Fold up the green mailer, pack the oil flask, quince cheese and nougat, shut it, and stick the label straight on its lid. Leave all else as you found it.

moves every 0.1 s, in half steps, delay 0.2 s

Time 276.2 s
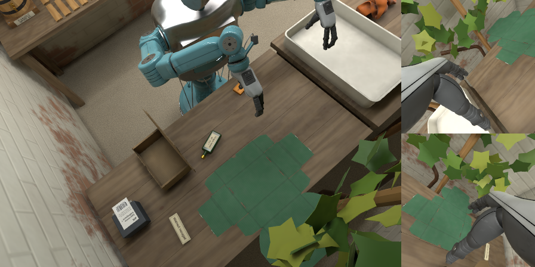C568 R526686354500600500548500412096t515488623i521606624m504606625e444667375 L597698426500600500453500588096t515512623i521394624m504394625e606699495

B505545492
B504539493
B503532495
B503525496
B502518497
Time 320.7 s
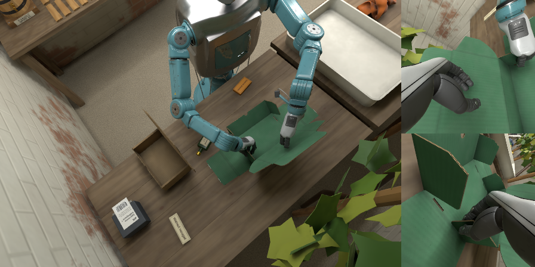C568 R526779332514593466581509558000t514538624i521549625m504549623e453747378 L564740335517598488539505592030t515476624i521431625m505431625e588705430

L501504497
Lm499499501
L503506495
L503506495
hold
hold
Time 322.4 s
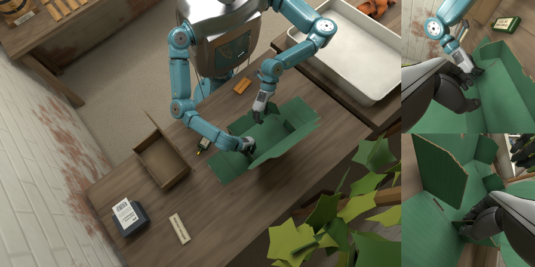C568 R526779332514593466581509557000t514538624i521549625m504549624e453747378 L542751368526593474561505579030t515476624i521431625m504430625e605711439

L426550543494520489500
L421556528495518491500
L423562515495518491500
L439566495498514492500
L459564478498512494500e457526485
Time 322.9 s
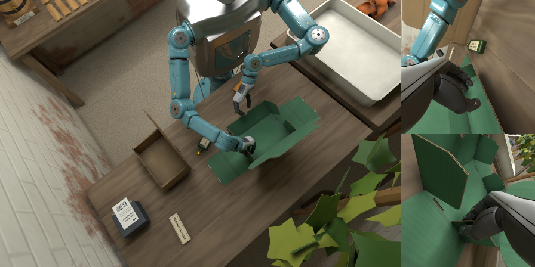C568 R526779331514593466581509557000t514538624i521549625m505549624e452746378 L523763382529589464574503567030t515476624i521431625m504430625e597718436

L479542480
L492516490
hold
hold
L501502497500500500500
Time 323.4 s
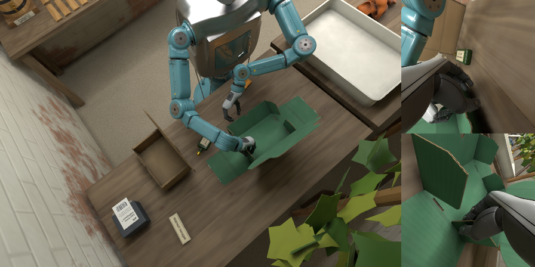C568 R526779331514593466581509557000t514538624i521549625m505549624e452747378 L513775379530587460580500560030t515476624i521431625m504430625e588724432

hold
L510500491500502500500
L521496474500504500500
L532492462500504500500
L533488458
L531486458
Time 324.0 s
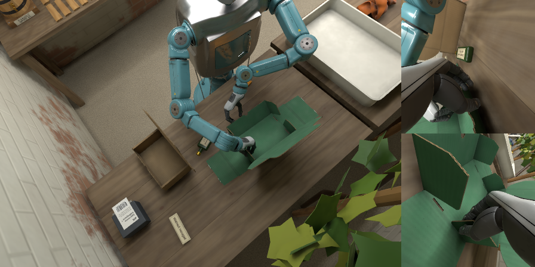C568 R527779331514593466581509557000t514538624i521549625m505549624e452747378 L516775376529587459581501558030t515476624i521431625m505430625e590724433

L526484462
R497518499501502502500 L522484470m499500501
R497518499496504499500 L517488475
R496520501487506494500 L513494481
R495522504480504485500 L510498484e500490500
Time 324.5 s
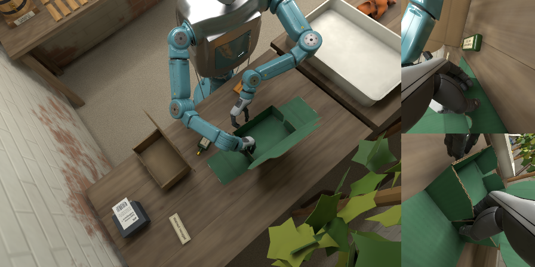C568 R527779331514592464582510557000t514538624i521549625m505549624e452747378 L523771367528587459582500558030t515476624i521431625m505431625e593720433

R495522504475500481500 L506500487
R495522504472500480500i498478488m500487493 L507500489
R493524504471500482500 L507502489m499497501
R495524504471500482500 L507502489
R495524504476500485500 Lm498496501
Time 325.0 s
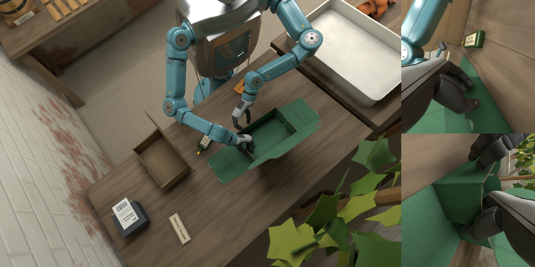C568 R527779332527579445585508552000t513538624i521549625m505550625e442754384 L524770365528587459582501558029t515476624i521431625m505433625e593718433

R496526501481500487500 L506500492m498495501
R497526499489500493500 L492494509m498494502
L467482542498496501500m499493502
R497524499498498501500t508537480i498477487m502488493 L445476570500496500500m500497501
R497524499498498501500 L439472579m501501499e474492485
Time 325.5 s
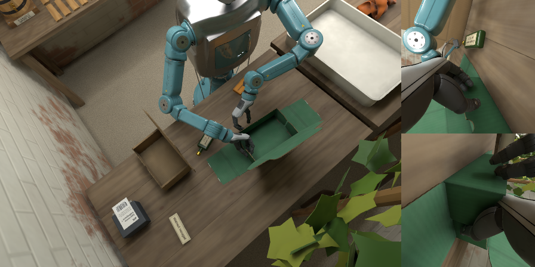C568 R527779331535565432586506551000t512538624i520549625m504550625e435759392 L523769367529587459581501558030t515476624i521431625m503430626e593718433

L452480560500498500500m501503499e477490487
L478492528
hold
hold
hold
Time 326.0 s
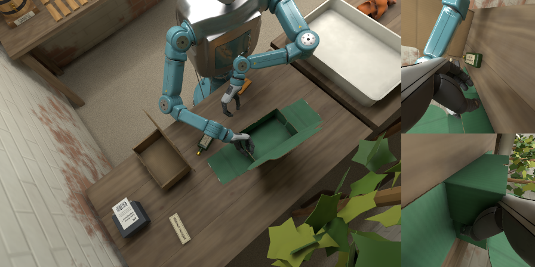C568 R527779331535565432586506551000t512538624i521549625m502549625e435759391 L512764381529586459580501560030t515476624i521431625m504430625e589717431

hold
hold
L499500496
hold
L499500498
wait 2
L516472503501490502500
L535448512500480506500
L555458514499474509500
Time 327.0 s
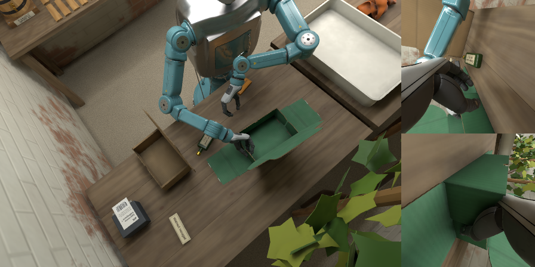C568 R527779331535565432586506551000t512538624i521549625m502549625e435759391 L512764381529586459580501560030t515476624i521431625m504431625e588717431

L568486509499468511500
L576500507500464513500
L578502506500464513500e546510531
L576502509499466511500e547506533
L576502509497466511500e543508534
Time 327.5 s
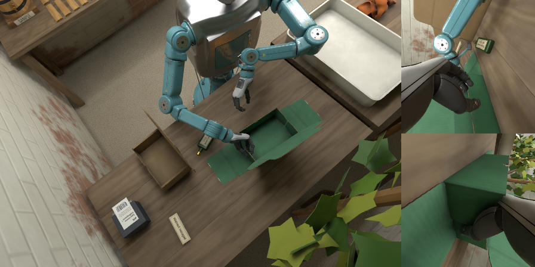C568 R527779331535565432586506551000t512538624i521549625m502549625e435759391 L527756385531589466562508578030t515476624i521431625m504431625e599716436

L576502509499464511500
L578500506499464511500
L576500507499464511500
L578502508499464511500
L578500508497466511500
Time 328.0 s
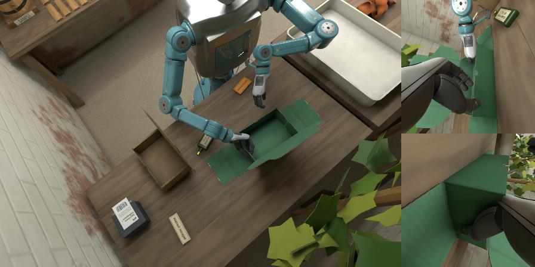C568 R527779331535565432586506551000t512538624i521549625m502549625e435759391 L548756388530592475533515593030t515476624i521431625m504431625e611719446

L578502508497466511500e533502544
L576502509499464511500
L576500509499464511500
L576502509500466513500
L578502508500466513500
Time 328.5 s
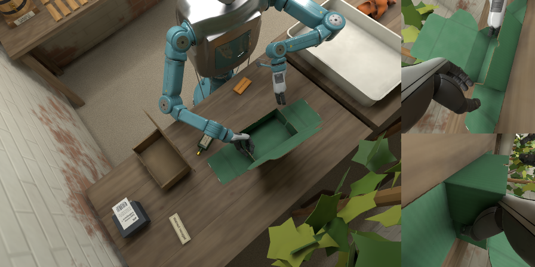C568 R527779331535565432586506551000t512538624i521549625m502549625e435759391 L568756391527595483499518598030t515476624i521431625m504431625e620720457

L578500508497464511500e522496541
L578502508497464511500
L576504507499466511500
L574508507499466511500
L570514507499464511500
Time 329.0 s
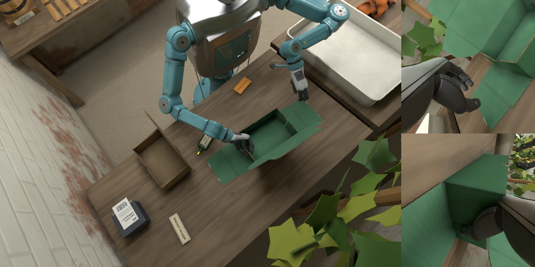C568 R527779331535565432586506551000t512538624i521549625m502549625e435759391 L589756394520597489465518592030t515476624i521431625m504431625e627721469

L563526507499464511500
L552542506497466511500
L544560505497466511500e501520515
L534578502499470511500
L525588500501476508500
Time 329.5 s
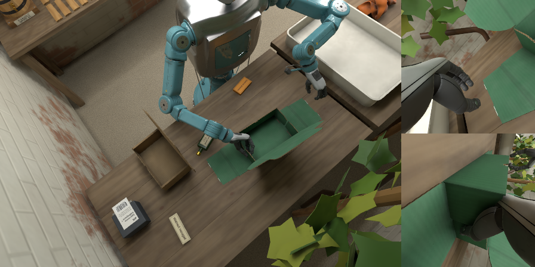C568 R527779331535565432586506551000t512538624i521549625m502549625e435759391 L606762397512599493436513576030t515476624i521431625m504431625e629724477

L515574499499486504500
L504552499
L499526498
L499510498
hold
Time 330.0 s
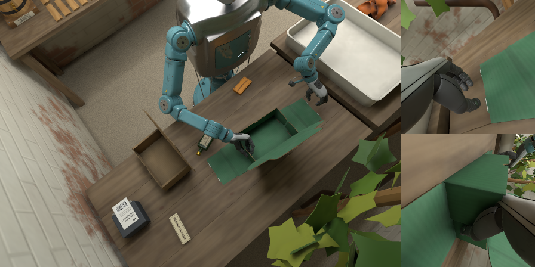C568 R527779331535565432586507551000t512538624i521549625m502549625e435759391 L612780397507600494423509563030t515476624i521431625m504431625e627731479

hold
L514508479500504500500
L526514462500510500500
L515510468
L496504482
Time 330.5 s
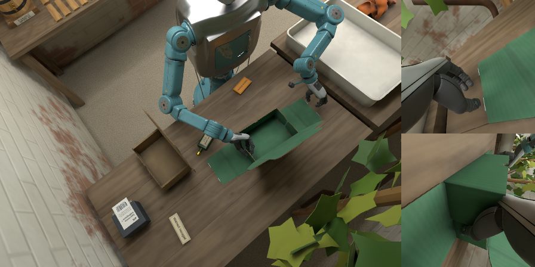C568 R527779331535565432586507551000t512538624i521549625m502549625e435759391 L613782396507600494424509564030t515476624i521431625m504431625e627732478

R497524499 L488502489e496496487
L489502491
L493502492t500500501
hold
Lt502500501
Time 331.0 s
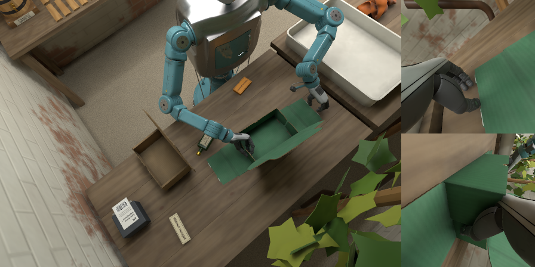C568 R527779331535565432586507551000t513537624i521549625m502549625e435759391 L613783391507600494426509566030t515476624i521431625m504431625e626731475

L499504498
Lt503500500
hold
Lt504501500
L499504496
L496502495
L497500497499500503500t504501500
L499496496496500508500t505501500
L501494497494500513500
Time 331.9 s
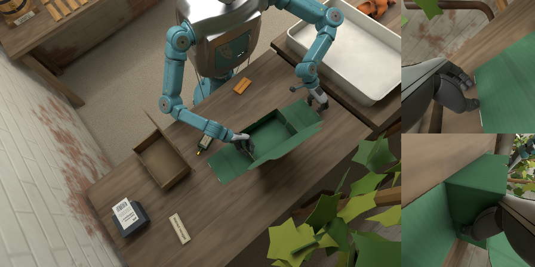C568 R527779331535565432586507551000t513537624i521549625m502549625e435759391 L613783391507600494426509566029t513475624i521431625m504431625e626732475

L501494497493500517500t506501500
L501492497492500520500
L501492497492500521500
L501492497495502523500t506501501
L501492496495502523500t507501501
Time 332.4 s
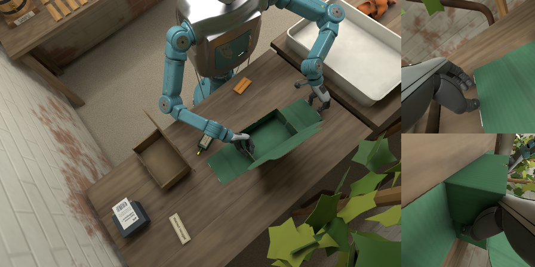C568 R527779331535565432586507551000t513537624i521549625m502549625e435759391 L613781391494599488425503566030t514475624i521431625m504431625e628731479

L500490494495502523500
L498490494497502522500
L496488493499502521500
L496488493499502521500
L495486491499504521500t507502500
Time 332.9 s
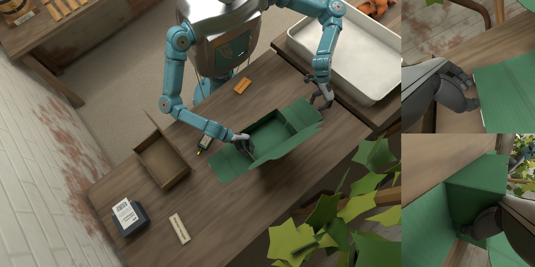C568 R527779331535565432586507551000t513537624i521549625m502549625e435759391 L613778391474595485427491568029t514475624i521431625m504431625e629729485

L495486491499504523500
L491480486504508526500t507502500
L486474482509516529500
L479468475510524524500
L475464475507530516500
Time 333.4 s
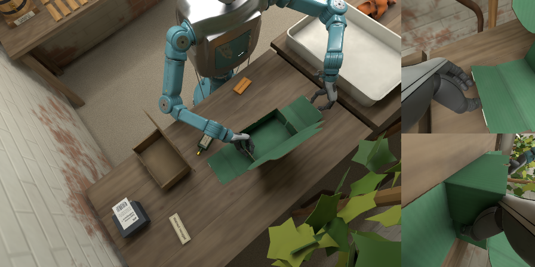C568 R526779331535565432586507551000t512537624i521549625m502549625e435759391 L612773389454588489435475572030t517476624i521431625m504431625e630728485

L475462483499532504500
L476460491489530493500t502500501e504482492
L468462487479522486500
L462466481474514483500t499500500
L474480485482506489500t496499500
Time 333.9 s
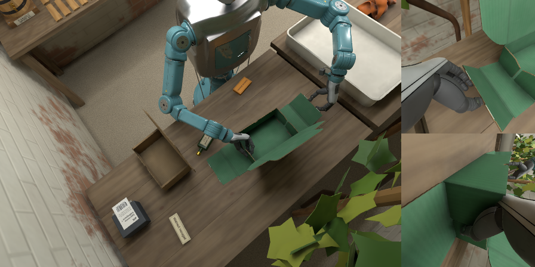C568 R526779331535564432586506551000t512537624i521549625m502549625e435759391 L605763386449586501457473586031t520477625i521430625m504431625e629724478

Lt495499499
hold
L499502498
L496500495500502500500i501501500
L482490489489508493500
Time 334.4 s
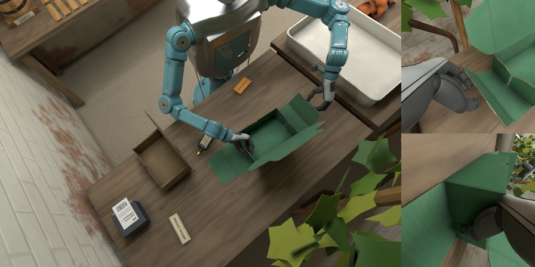C568 R527779331536564432586506551000t512537624i521549625m502549625e435759391 L601760383454589494459485590030t516476624i521430625m504431625e630724479

L466480480477514487500
L455482477470520485500
L453490478470522487500
L463496483478520490500
L475500487484516495500
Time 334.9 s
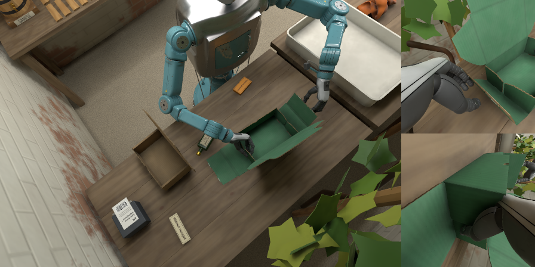C568 R526779331535565432586507551000t513537624i521549625m502549625e435759391 L594756380461591483469504595029t515476624i521431625m504431625e630725479

L482504489486514496500i500499500
L482504489487516494500
L474504483487524494500
L469506481487530492500
L469508481488534489500
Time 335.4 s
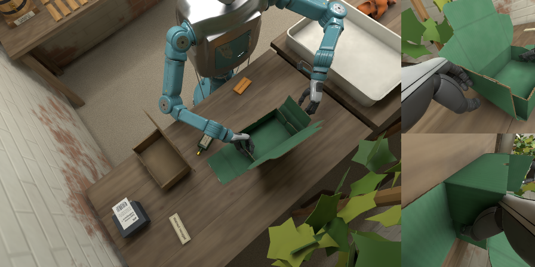C568 R526779331535565432586507551000t513537624i521549625m502549625e435759391 L588756376463590476485520597030t515476624i521431625m504431625e629728479

L469508481488536489500
L470508480488536489500
L470508480487534487500
L471510482489534487500
L471514482490536489500
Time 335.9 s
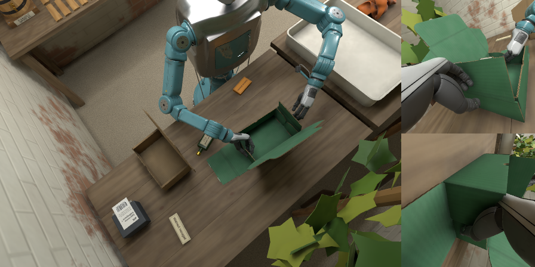C568 R526779331535565432586507551000t513537624i521549625m502549625e435759391 L579757372464590477518531593030t515476624i521431625m504431625e626729473

L474518483492536488500i500498501
L474522483493536485500
L478524484496536482500
L482526485500534479500i500496501
L492524488503530476500i500496501e478484459
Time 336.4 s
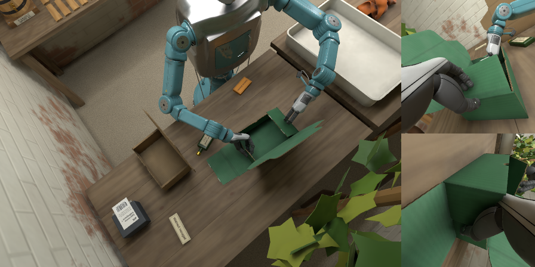C568 R526779331535565432586507551000t513537624i521549625m502549625e435759391 L573761368468593479551535579029t515476624i521433625m504431625e621731465

L495524491507528475500
L498524492511526475500m500497502
L498526494515524474500m500495503
L498528494515522474500i500502499m500493504
L499530496515520476500m500492504
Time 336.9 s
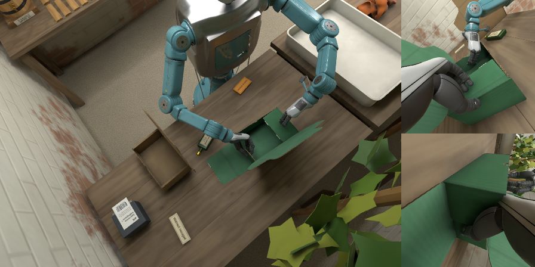C568 R526779331535564432586507551000t512537624i521549625m502549625e435759391 L572764366484598489575520563029t515476624i521429626m504435622e615727454

L501534497515512480500m500493504
L503538497510504486500
L504542499m501499501
L504546501t500499501m501501500
L504548501m501502499
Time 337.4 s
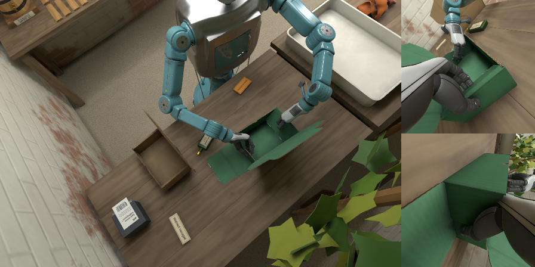C568 R526779331535564432586506551000t512537624i521549625m502549625e435759391 L571770365499600498584502554033t515476624i521430625m504426627e609724445

L504544499i500502500m500503498
L504528499t500498500m499503498
Lt500499500m499503499
Lt500500499i500502500
Lm500502500
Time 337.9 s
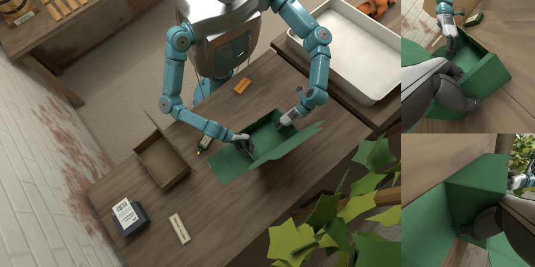C568 R526779331535564432586506551000t512537624i521549625m502549625e435759392 L572779365499600499584501554031t515476625i521430625m504429625e607728445

Li500502500
Rt506533485i498481490m503490494 Lt500498500
R497520499t502515495i499492496m501496498 L502504499t500496500i500501500
R497512499t500499500i500501500m500501500 L502504499497500499500
R497504499 L502502499492498494500t500500499i500502500
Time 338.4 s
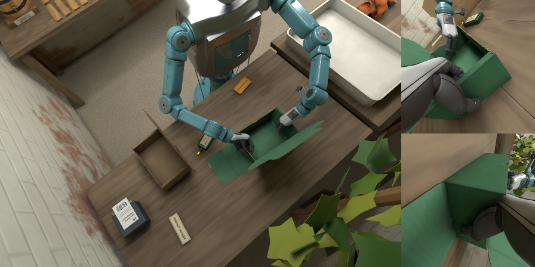C568 R526779331535564432586506551000t512537624i521549625m502549625e435759392 L572779365499600499584501555029t515475624i521431626m504430626e607728446

R499494498t501499500i500502500m500502500 L501500502484496488500t501489498i500509498m500505499e526494521
R500486500t501499500i500502500m500502500 L499500504479496486500t502475492i499518495m500509497
R500478500t501497500i500505500m499505500 L502498506477496487500t504463484i499525490m500513495
R496458508t502491499i500513500m500513500 L501498508477496487500t504469486
R490436520t502485499i500517500m500517500 L501498508477496487500i499520492m501510497
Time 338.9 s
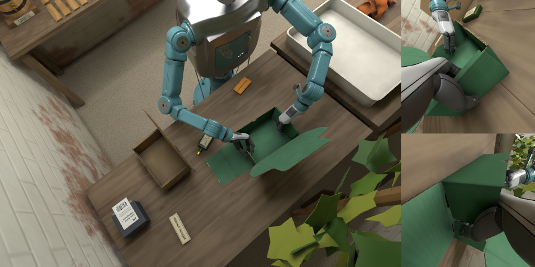C568 R526777331535565432586507551003t513534625i521552625m502552625e435758391 L572779366508599487582501557011t515464622i521438624m504436624e612728450

R485424526t502488499m502514500 L501498508477496487500t504479490
R485424526t501496500 L500498506475496487500t504478490i500520492m501510497
R491448518t501502500m502502500 L500500506477496487500t505476489i502522491m500511496
L500502506479496488500t505474487i502522490m500511495
R500498500m501500500 L501502504480496490500
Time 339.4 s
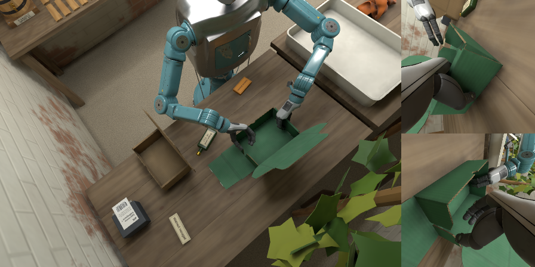C568 R523760337536564432586507551033t515521624i521569625m503569625e431754388 L573778367521592466580504559003t515460621i519442624m505441624e618729457

L501500504482498491500
L501500504489498493500
hold
L502502499497500499500
hold
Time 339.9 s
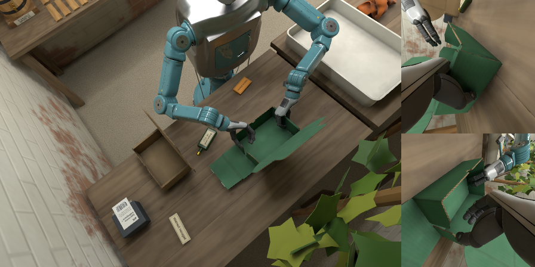C568 R523759337536564432585507551030t515524624i521569625m504569625e431753387 L573778367529584454579506561003t515460622i522442624m505441624e619733462

L500502500
hold
hold
hold
R501498502 L499500503t504473487m500512494
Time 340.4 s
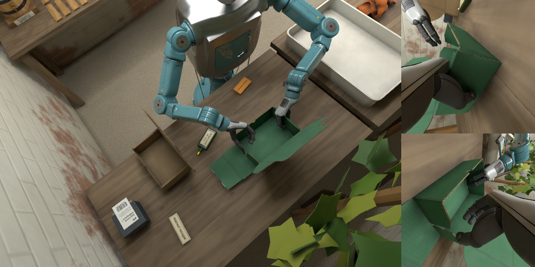C568 R523759337536564432585507551030t515524624i521569625m504569625e431753387 L574778367529584454579506561003t515460622i522442624m505441624e619733463

hold
hold
hold
L502514499t503476489i498519492m500511495
L502524499t503479491i498517493m500510495
L500528500t503482493i499516494m500509496
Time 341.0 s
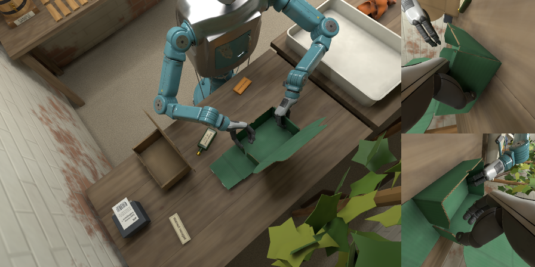C568 R523758338536564432585507551030t515524624i521569625m504569625e431753387 L573778368529584454579506561003t516460622i521442624m504441624e619733463

L501526502t503483493i502514494m501507496
L501532502t503483493i501512495
L501536502501500497500t503482493m501504499
L501538504t503483493i500510496m500503499
L501540504t503483494
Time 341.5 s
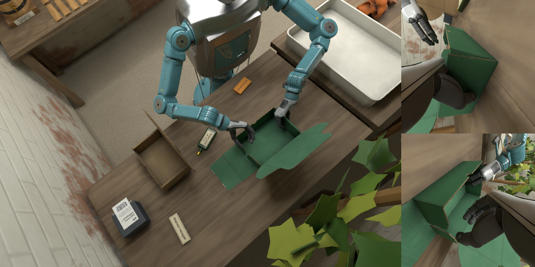C568 R523758338536564432585507551030t515524624i521569625m504569625e431753387 L573780367528584453579507561004t514462623i520444624m504443623e618735463

hold
hold
L503540503t504484494i499509497
L503542503
L503544503
hold
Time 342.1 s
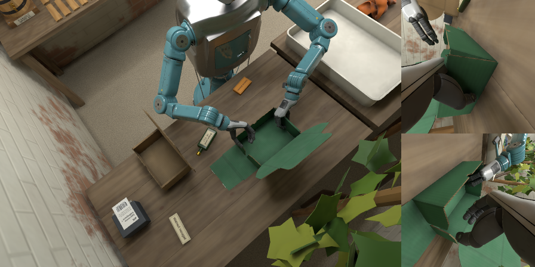C568 R523758338536564432585507551030t515524624i521569625m504569625e431753387 L573781367527585454579508561004t513463623i521444624m504443624e618735463

hold
hold
L503544503
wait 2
L503524503t506475489i499515493m501506497
L503506503t507469484i499518490m501508496
L503492503t507467484i499520490m501509496e505492503
L503482503t506468484i499521490m500510496
L504482501
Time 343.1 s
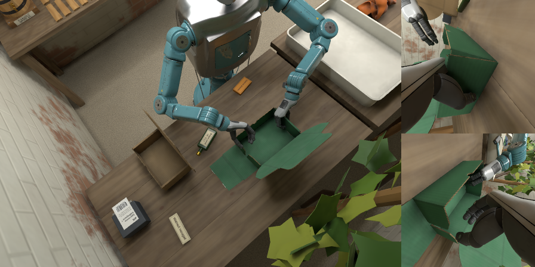C568 R523759337536564432586507551030t515524624i521569625m504569625e431753387 L573780368528585455579506561003t514462622i521444624m505443624e619734462

L504492501m500511495
hold
hold
L498500501
L496500499
hold
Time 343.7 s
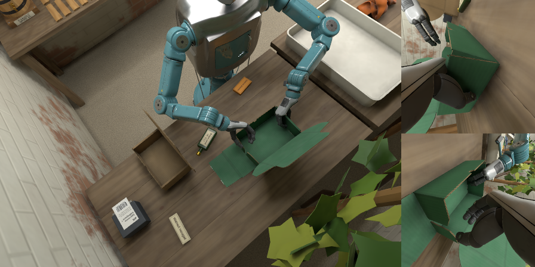C568 R523758338536564432585507551030t515524624i521569625m504569625e431753387 L574778368529584454579506561003t513461623i522444624m505442624e620732463

L499502498
L499502498
hold
L500502500
L500512500
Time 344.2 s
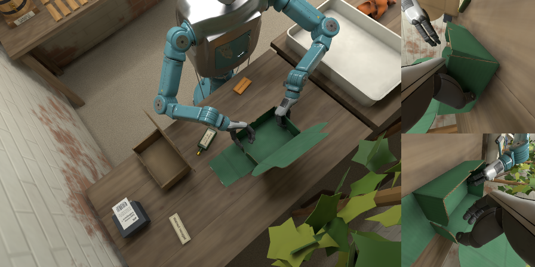C568 R523758338536564432585507551030t515524624i521569625m504569625e431753387 L574778368529584454579506561003t513461623i522444624m505442624e619733463

L500522500
L500526500
L500524500
L501530502
L501534502
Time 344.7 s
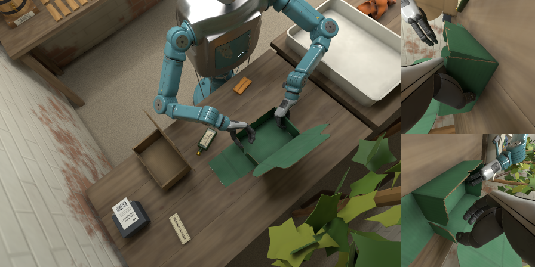C568 R523758338536564432585507551030t515524624i521569625m504569625e431753387 L574780368529584453579507561003t513461623i522444624m505442624e619734463

L501536502
L501538502
hold
hold
L501540502
L501542502
L501544502
L501546502
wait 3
L503524501
L503506501
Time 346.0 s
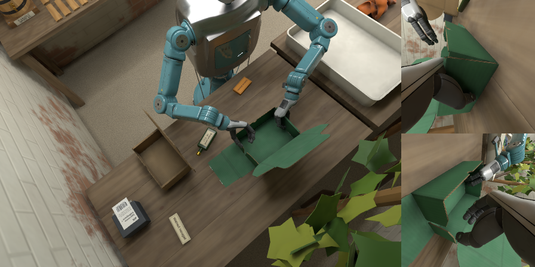C568 R523758338536564432585507551030t515524624i521569625m504569625e431753387 L573781367528584453579508561003t512462623i521445624m504443624e618735463

L503492501
L503482501
L503482501
L503492503
hold
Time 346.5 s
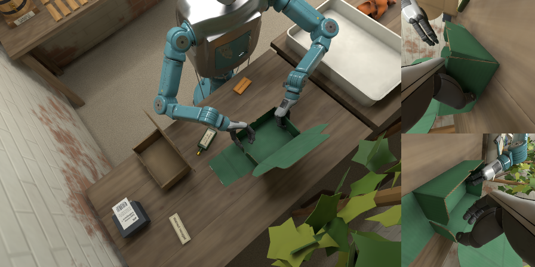C568 R523758337536564432586507551030t515524624i521569625m504569625e431753387 L574779368529584454579506561003t513462623i521445624m505443624e619734463

hold
L497500499
L497500497
hold
hold
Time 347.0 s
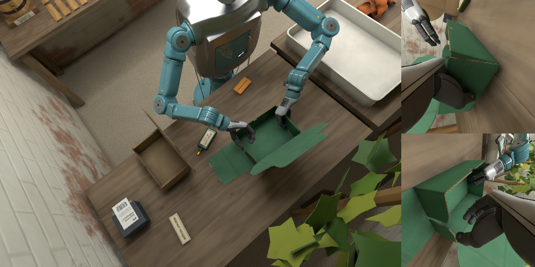C568 R523758338536564432585507551030t515524624i521569625m504569625e431753387 L574778368529584454579506561003t513462623i522445624m505443624e620733463

hold
L498512501t505473488i498516493m500508496
L498524501t504477490i498513494m500507496
L500528500t504481492i499511495m500506497
L500524500t504483494i501511496m500505498
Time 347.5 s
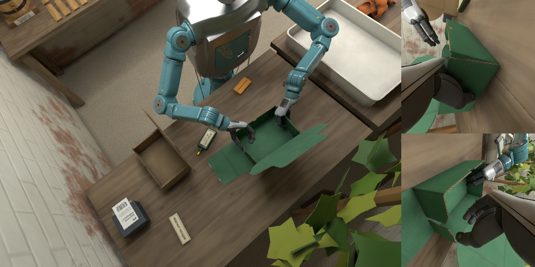C568 R523758338536564432585507551030t515524624i521569625m504569625e431753387 L574779368529584454579506561003t513462623i520444624m504442624e619733463

L501528502t504484494i501509496m500504498
L501532502t504485495i500508497
L501534502t505485495m500503499
L501536502t505486495i499507497
hold
